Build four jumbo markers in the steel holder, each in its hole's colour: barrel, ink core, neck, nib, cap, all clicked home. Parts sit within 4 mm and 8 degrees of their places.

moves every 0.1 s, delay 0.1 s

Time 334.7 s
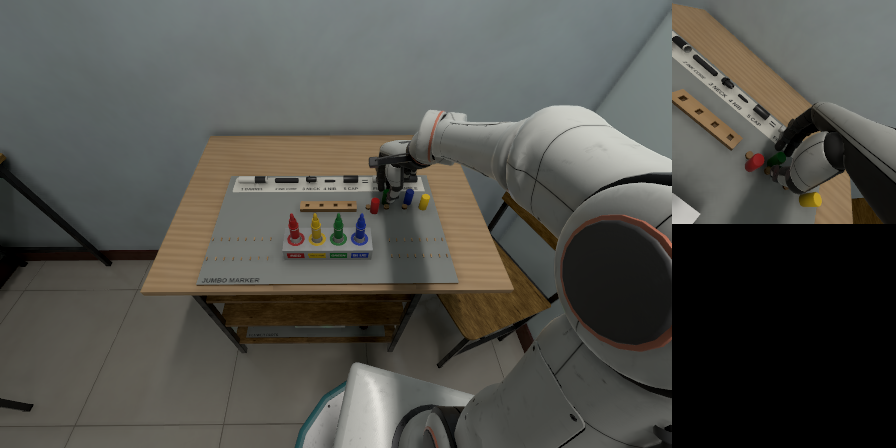C551 R533640392499600501485499599027t522542677i533590678m509590678r486557594l470556584e543532265

R500501500
hold
hold
R501499499
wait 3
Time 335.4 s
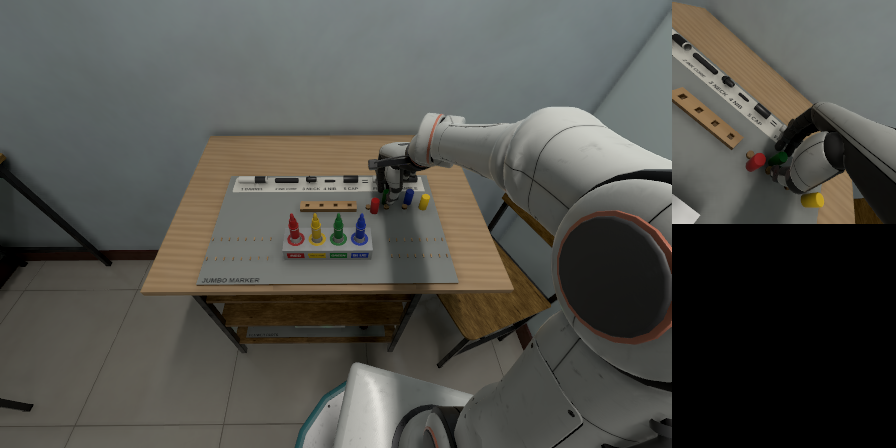C551 R533641392499600501485499599027t522542677i533590678m509590678r486557594l470556584e543532266

Rt500506500i500495500m500495500
hold
Ri500495500m500495500
Rt500505500i500495500m500495500
Rt499500500i500495500m500499500
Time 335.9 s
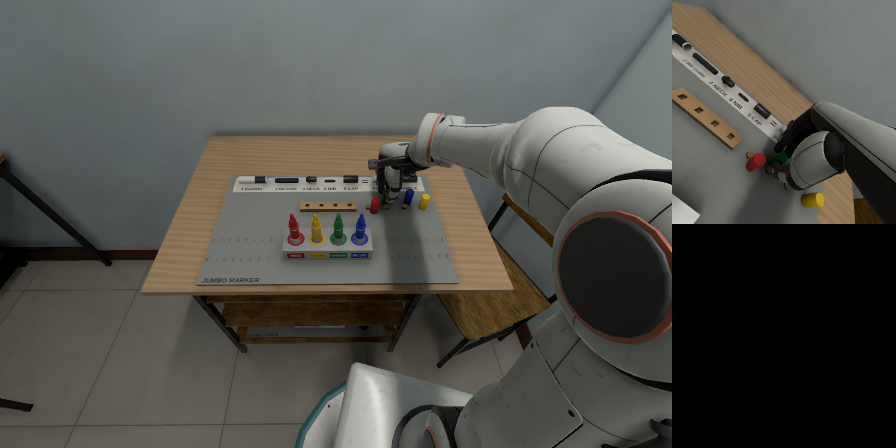C551 R533641392499600501485499599017t522547677i533586678m509586678r486557594l470556584e543532266

Rt500502499i500499499m500499499
Rt500508497i499498498m500497498r500500498l500500498
Rt501513496i499497498m500495498r500500496l500500496
Rt501510498m500496499r500500496l501500496
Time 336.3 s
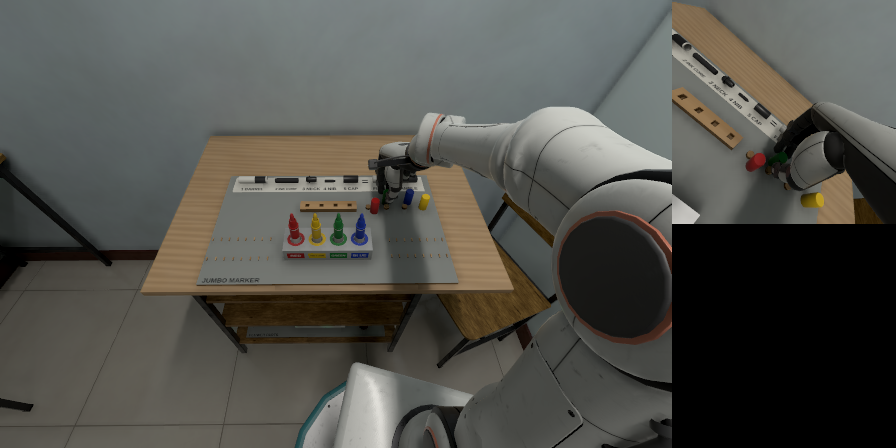C551 R533641392499600501485499599015t522548676i533585678m509585678r486557593l470556584e543532266

Rt501508498r500500496l501501496
Rm499495498r500500496l501501496
Ri499495499r500500496
Rr500501496l500501497
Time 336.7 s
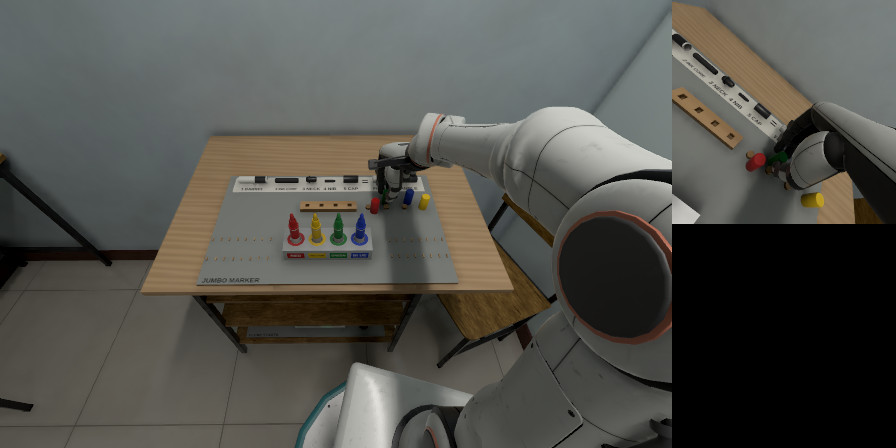C551 R532641392499600501485499599014t522549676i534585678m509585678r486557588l470557579e543532266

R500496499500501500500t500508498m500496498r500501496l500501497
R501489499
R500480498499503499500r499501496l500501497
R498472496497507498500
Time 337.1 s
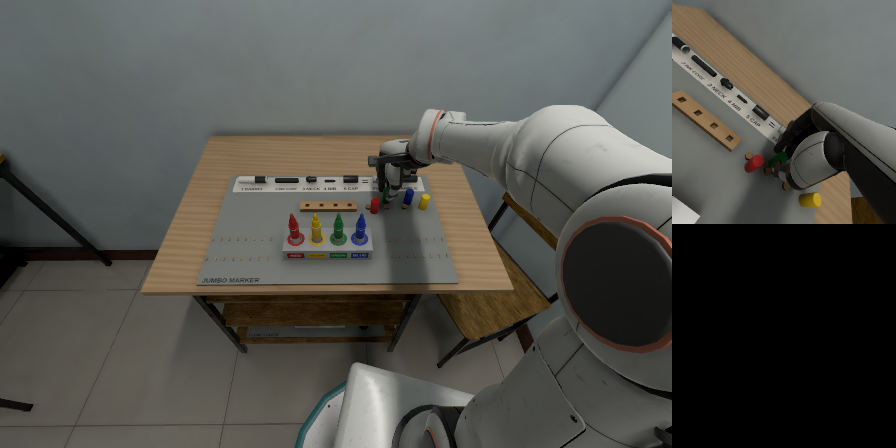C551 R536636394499600500487499599014t522549677i533584678m509584677r486558583l470558575e547531267

R493465493496512497500t500509497r499502498l500501498
R489460488495515496500t501510497i499495498m500496498r500502499l500501499
R485459483495517495500t501512496i499494498m500495498r500502499
R480462479495517495500r500502499
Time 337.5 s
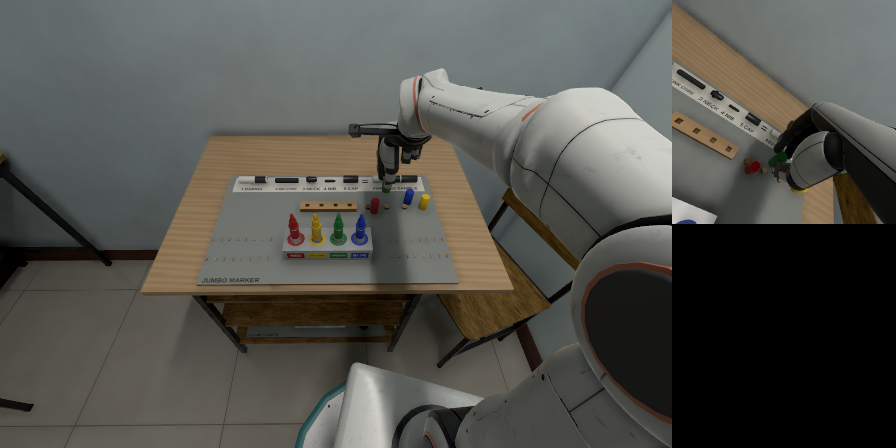C551 R530625389502600495502505600014t522549676i533584678m509584677r486559580l469559573e542531259

R476467475496517495500
R474472471497518496500
R472476469499518497500
R471480467500517498500
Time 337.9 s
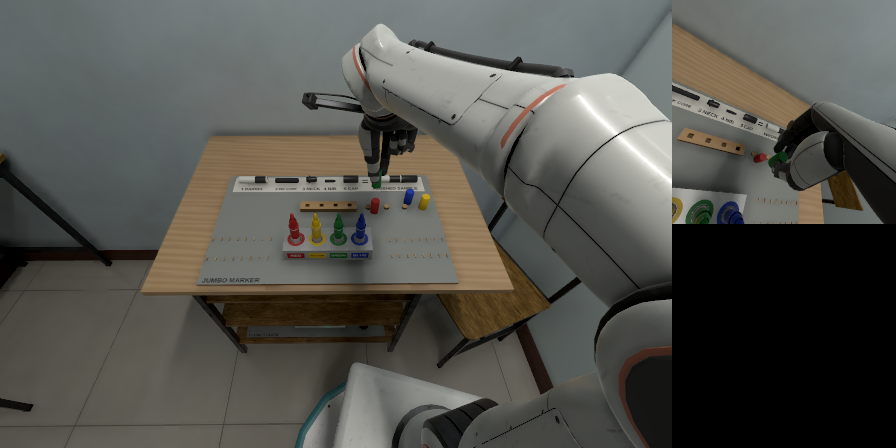C551 R520611378505599490529508595014t522550676i533584678m509584677r486561580l469560572e542531253

R470484465502517499500
R469489464505517501500
R471494466506514503500
R477500472505511504500
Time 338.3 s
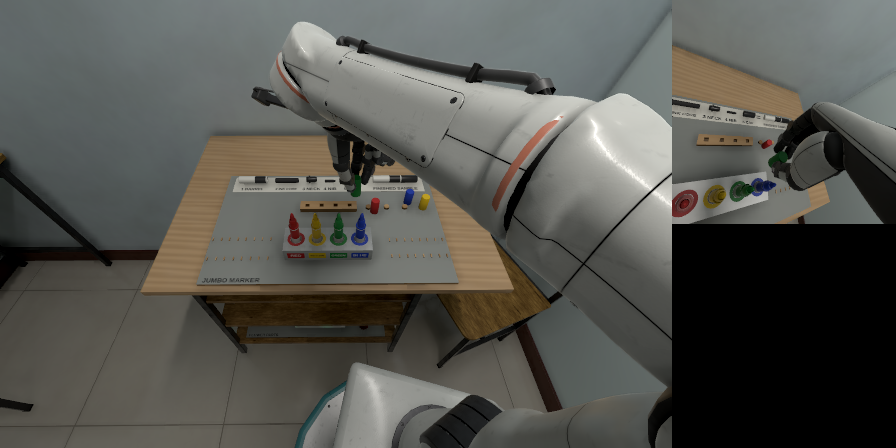C551 R505603362503600496556502583014t522550676i533584678m509584677r486561580l469560572e544531247

R485504480503507503500
R491506488501504502500
R496506494500502501500
R499504497499501501500
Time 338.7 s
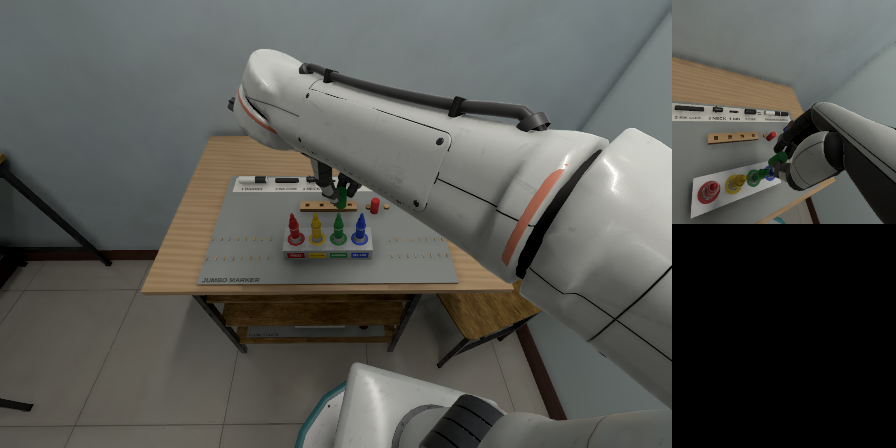C551 R499605355500600501564499577014t522550676i533584678m509584677r486561580l469560572e547531244

hold
hold
hold
hold
R500501498t501518494i498490496m500491496r499500500l501499501
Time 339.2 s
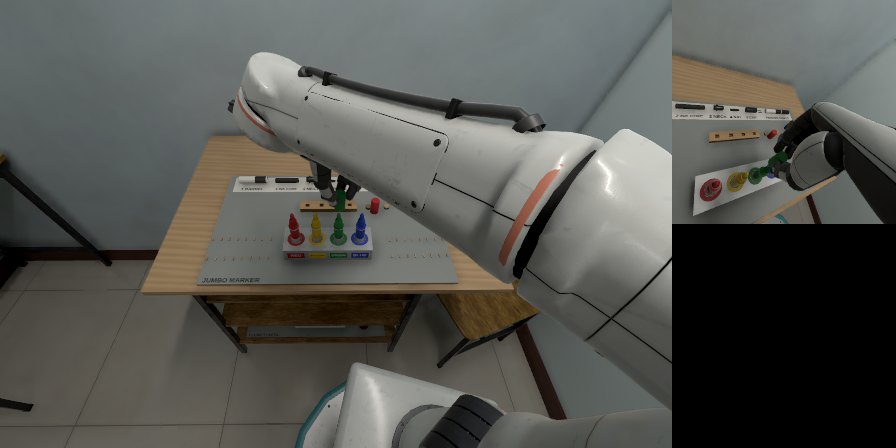C551 R499606354499600501564500577014t522550676i533584678m509584677r486561580l469560572e547531245

R499503496501500500500t502528490i498485495m499486494
R499507494
R500510495501500500500t503528489l500500499
R500513497501500500500
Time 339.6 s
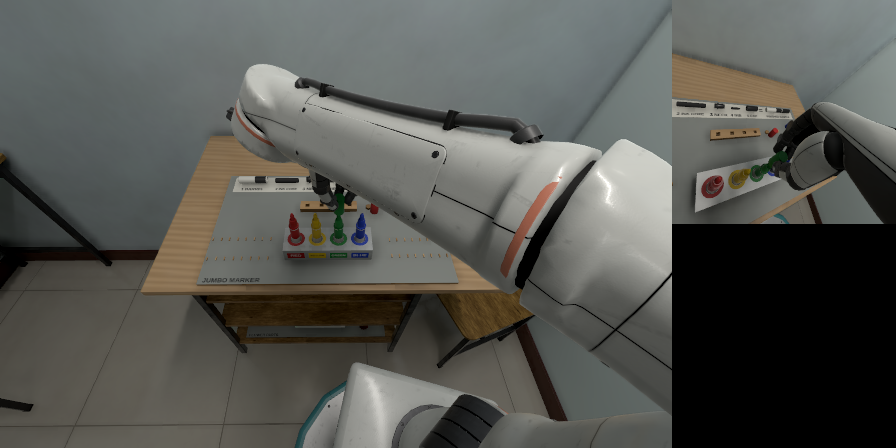C551 R498608353499600502564499577011t521551676i534583678m508583677r485561580l469559573e547531244

R501514498i496485494
R501511499
R501507500
R501507500
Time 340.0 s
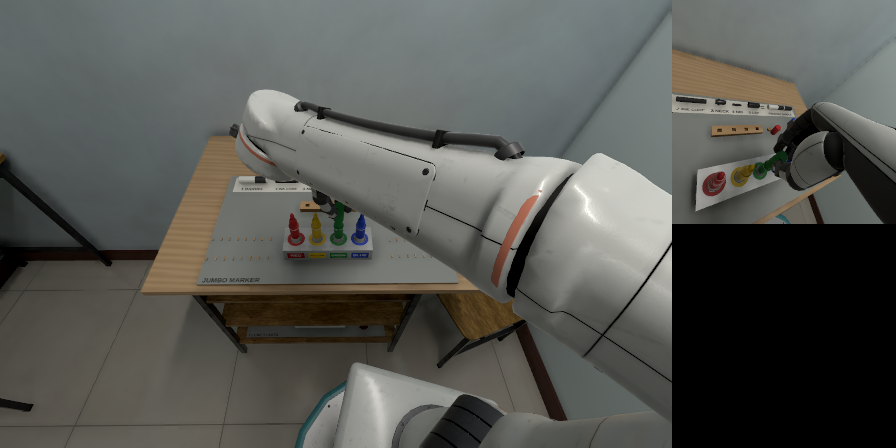C551 R498613352499600502564499577011t522551676i534584678m508583677r485561580l468559572e547531244

R501508499
R501509499
R501509499
R500509499
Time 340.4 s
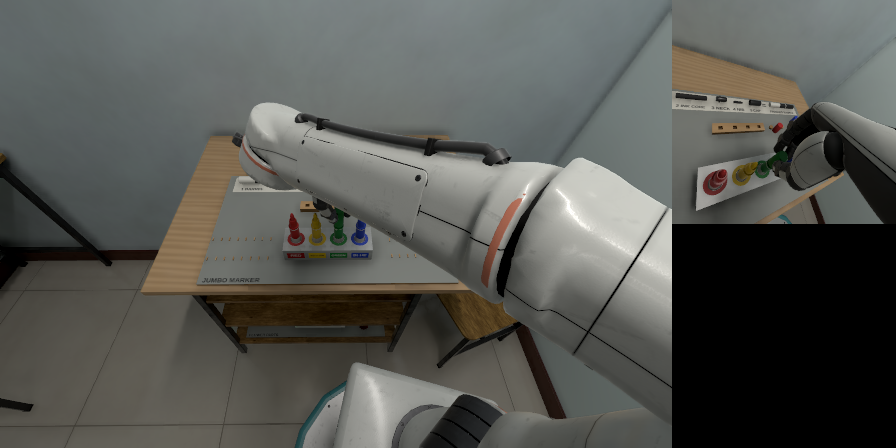C551 R498617352499600502564499577011t522551676i533584678m508583677r485561580l468559572e547531245

R500508499
R500511498
R500514498
R500517497t503528490i498485495r500501499
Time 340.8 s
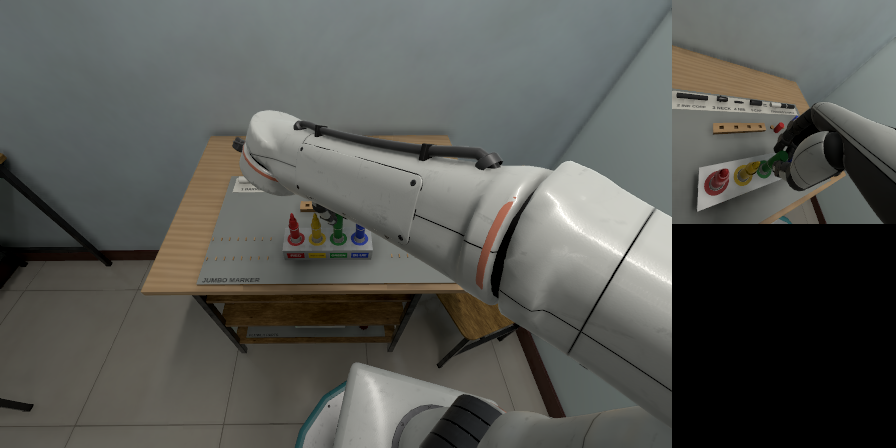C551 R500616353499600503565498576011t522551675i533584678m508583677r485561580l468559572e547528245

R500512498
R500506499i496482494m500492497
hold
R501501500
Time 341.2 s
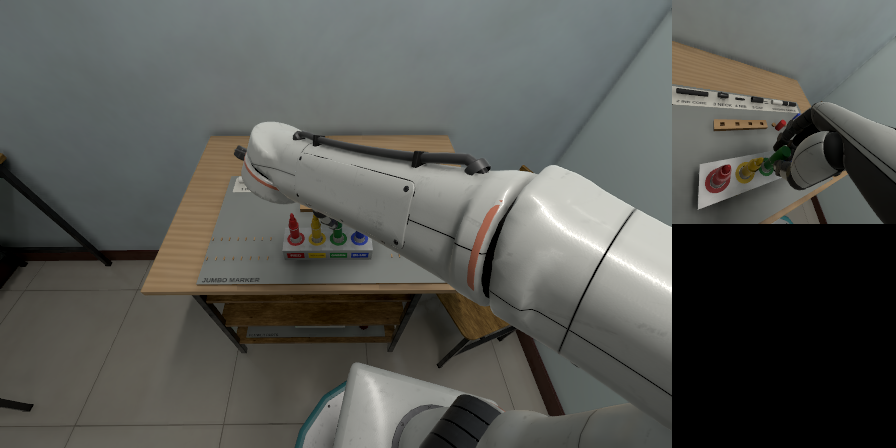C551 R497622352499600503564498577009t520553675i535587679m508580676r485561579l468559572e546531246

R501496500
R502493500t505525490i496480492
R502491500
R501493500
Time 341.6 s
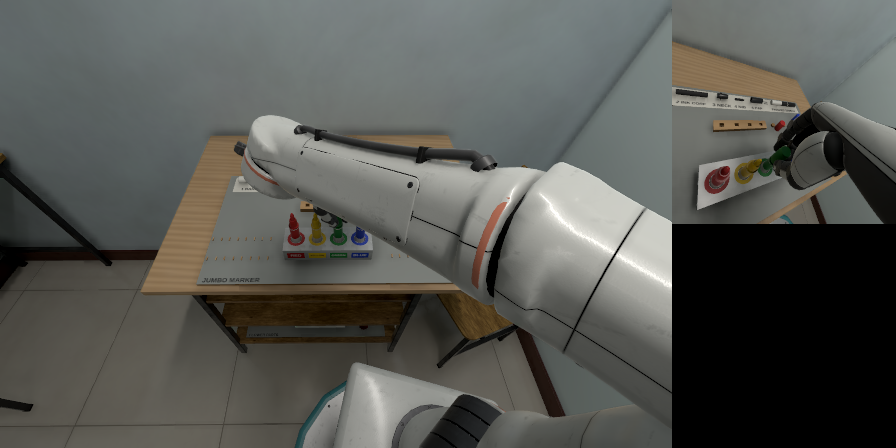C551 R498620352499600502564499577009t521553675i534587679m508580676r485561579l468559572e546531246

R501497500t505523492i496481494m501494497
Rt504516494i497484495m501497498
hold
hold
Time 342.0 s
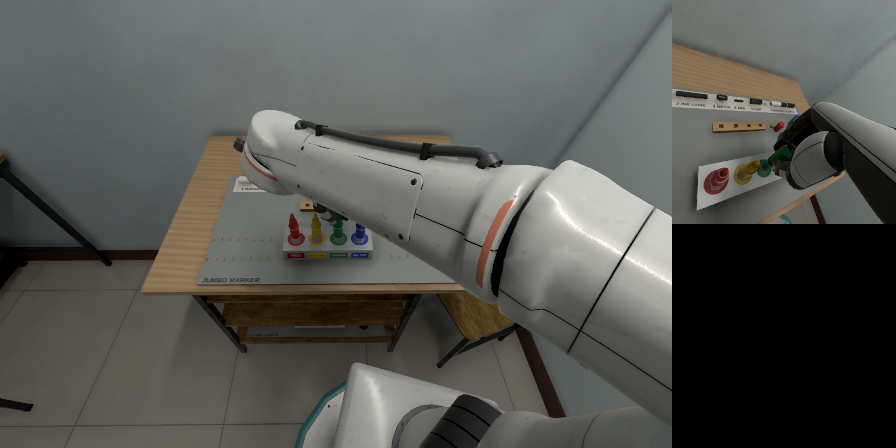C551 R498619352499600502564499577010t522553675i535588679m508580676r485561579l468559572e546531245

R501503499
R500507499
R500510499
R500510498
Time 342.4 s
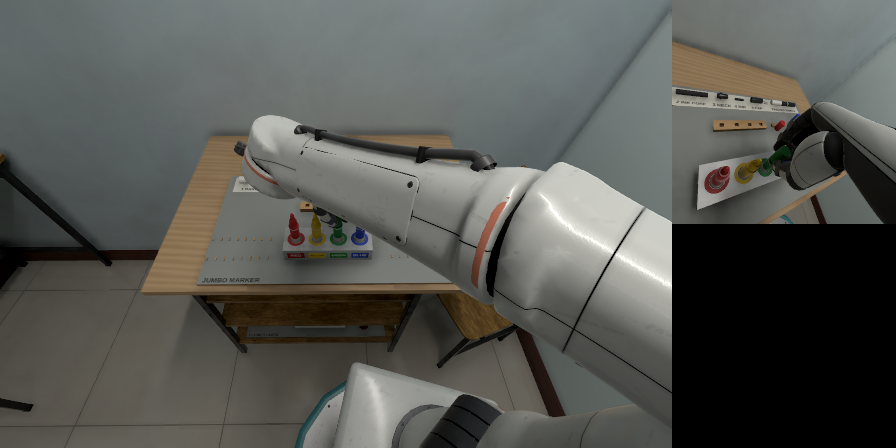C551 R497621352499600502564499577010t522553675i535587679m509580676r485561579l468559572e546531246

R500509498
R499511498t503520493i496482494m500495499
R500512498t504523492i496481493m500494498
Rt503526490i496482494m500490496
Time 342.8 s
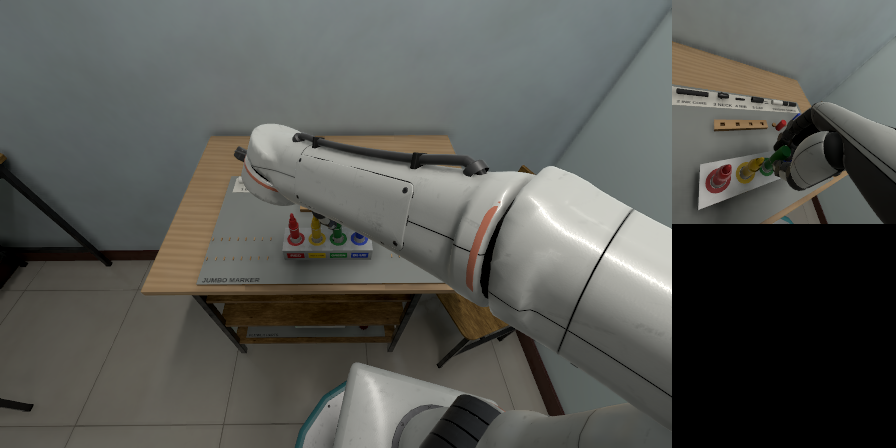C551 R500620352499600504565498576010t522553675i535587678m508580676r485561579l468559572e546528245

R501507499
R501501499
R501497500
R502493501
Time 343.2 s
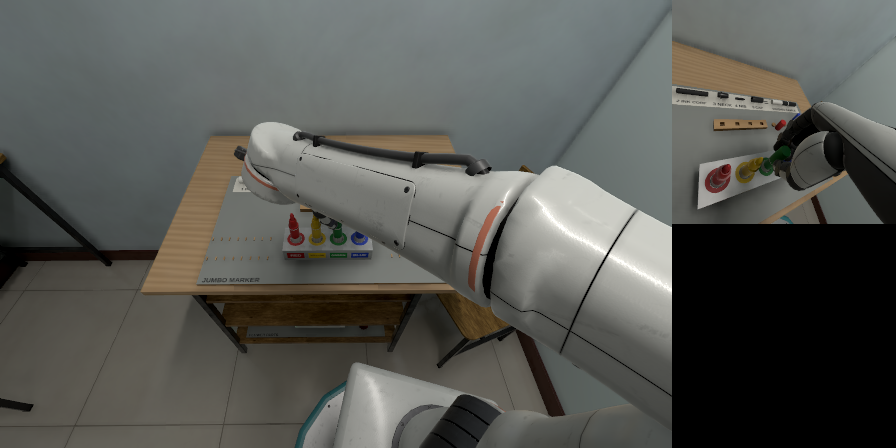C551 R497622352499600503564498577010t522553675i535587679m509580676r485561579l468559572e546531246

R502492501
hold
hold
Rt503525491i496483494m499491496
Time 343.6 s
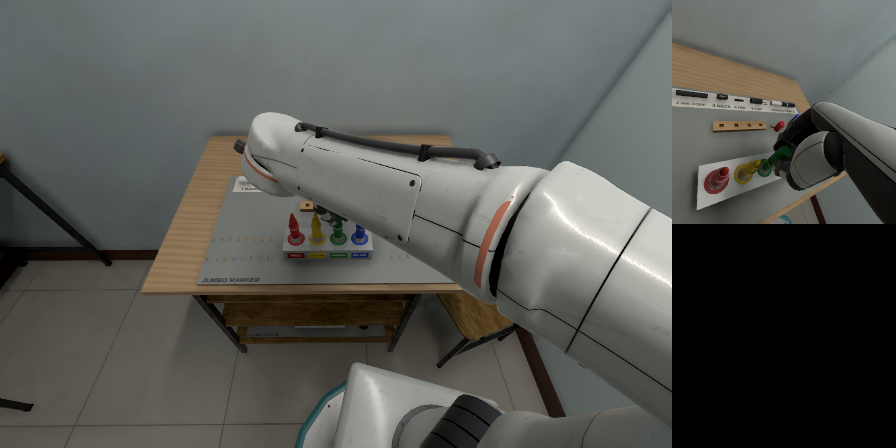C551 R498620352499600502564499577009t522553675i535587679m509580676r485561579l468559572e546531245

R501499499500499500500t501512496i498492497m500496498
Rt500499500i501500500m501500500
Ri500501500m501501500
R500500500500501500500t500498500i500501500m500502500
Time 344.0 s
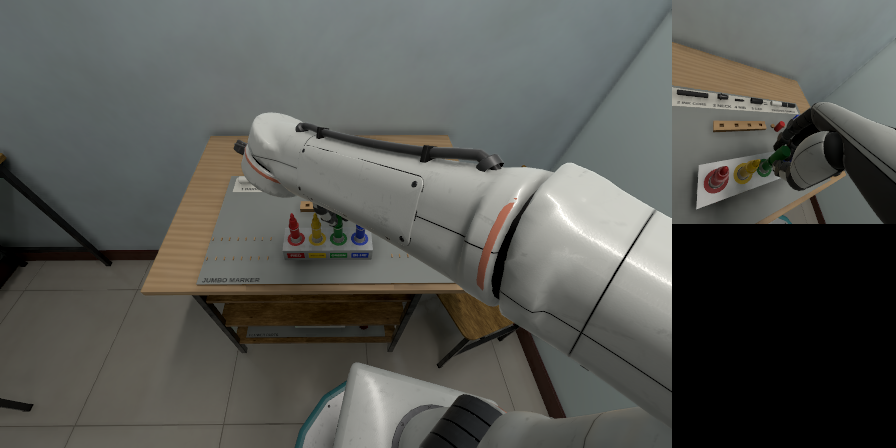C551 R498620352499600502563499577012t522551675i536588679m509580676r485561579l468559572e547531245

Rt500499500i499502500m500503500
R501500500t500497500i499503500m500504500
Rt500496500i499504500m500504500
Rt500497500i500502500m500503500r500500501l500500501
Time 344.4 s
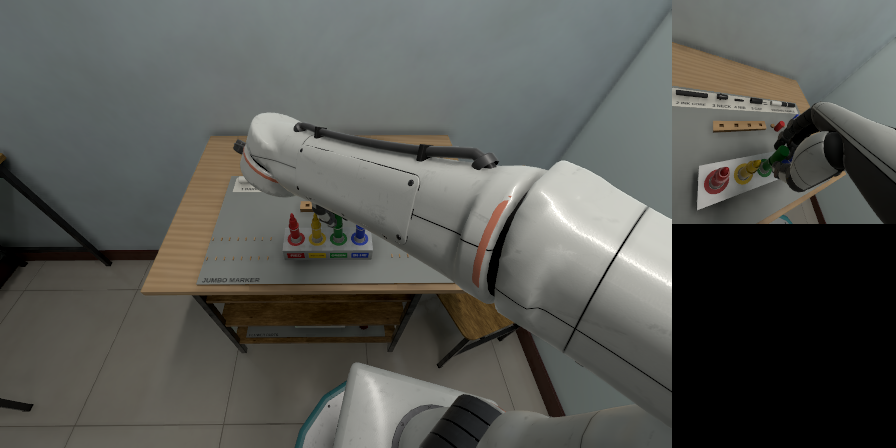C551 R498620352499600502564499577018t522549675i535592679m509584676r485561579l468559572e546531246

Rt500497501i500499500m500504501r500497504l501498505
R501494499t500497501i500498499r500498504l501498504
R501487499i499498499m500503501r500497508l501498507
R501479499t500498500m500502501r500499505l501499504
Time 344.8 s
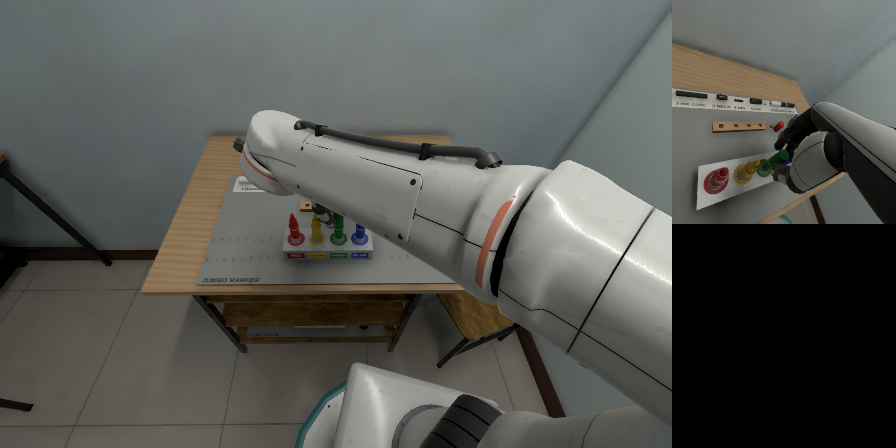C551 R498618352499600502564499577024t522545676i534591678m509588677r486559583l469557576e546531245

R501474500i499499500
R502476500t500499500i500499500r500500503l501500502
R502484500500500500500l501500502
R501492499r500500503l500500502
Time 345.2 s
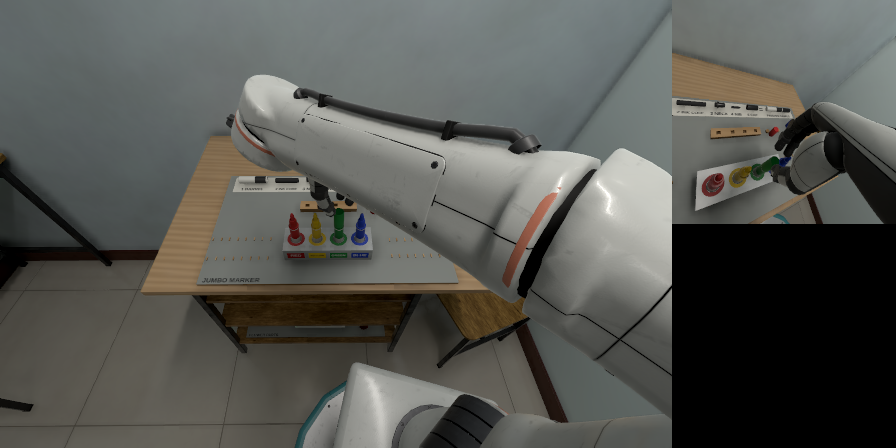C551 R498608352499600502564499577026t521543676i534590678m509590678r486558589l469556580e548531244

Rr500500503l500500502
Rr500500503l500500503
R501500500l501500502
Rr500499502
